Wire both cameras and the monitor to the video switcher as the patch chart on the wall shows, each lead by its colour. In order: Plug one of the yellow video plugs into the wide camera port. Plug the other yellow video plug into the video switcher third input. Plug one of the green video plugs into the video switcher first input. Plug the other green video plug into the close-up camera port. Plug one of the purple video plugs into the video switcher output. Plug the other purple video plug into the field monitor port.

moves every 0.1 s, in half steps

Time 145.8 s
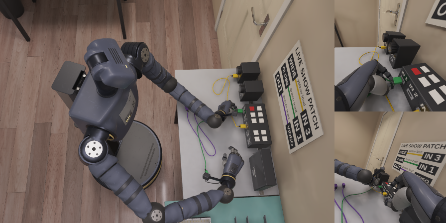C568 R575834332503576565550443565014t515527624i515567625m507544574r490540566l478539560e491795261 L601873400571570502502501400000t513459623i516442626m507456570r490460562l479461556e508847426

L519500491500500500500t503498500i502508498m500500497r500500497l500500498
L519500491t502499500i501507498m500500497r500499498l500500498
Lt502500500i501506498l500499499
Lt502501500m499500500r500499500l500499500
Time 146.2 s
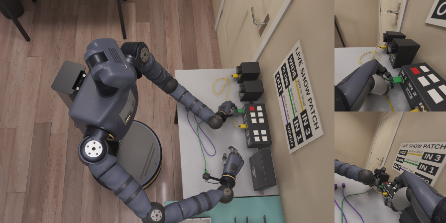C568 R575834332503576565550443565014t515527624i515567625m507544574r490540566l478539560e491795261 L601873399570571503503501400000t513459623i516441626m507456566r490459559l479460554e509847425

Li501506499m500500502r500500502l500500501
Li501505499m500500503l500501502
Lt502502501m500500503r500500503l500501502
L522498496498502499500m500500503l500501502
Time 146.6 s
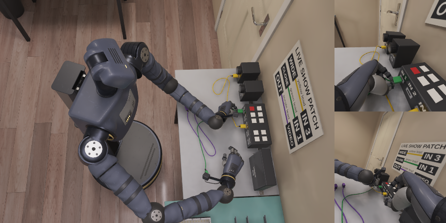C568 R575834332503576565550443565014t515527624i515567625m507544574r490540566l478539560e491795261 L601873399570571503503501400000t514460623i516441626m506456570r490459562l478460556e509847425

L523498498498500501500r500500502
L524498497l501500501
L521500494m500500501l501500501
L521500492r500500501
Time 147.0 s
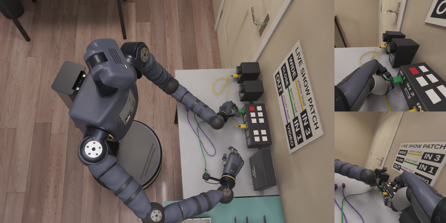C568 R575834332503576565550443565014t515527624i515567625m507544574r490540566l478539560e491795261 L602872399569572503504500400000t514461624i516441626m506456571r490459563l479461557e510846423

L522500490
Li501505499
hold
hold
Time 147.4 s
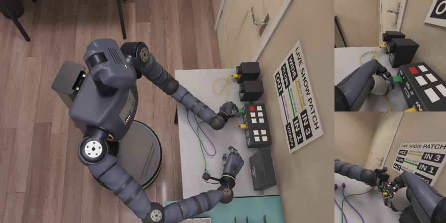C568 R575834332503576565550443565014t515527624i515567625m507544574r490540566l478539560e491795261 L602872398569572503505500400000t515461624i515439627m506456572r490459564l479461558e510846423

L509504505
L499504510499506496500m500501501
L497504510l500500501
hold
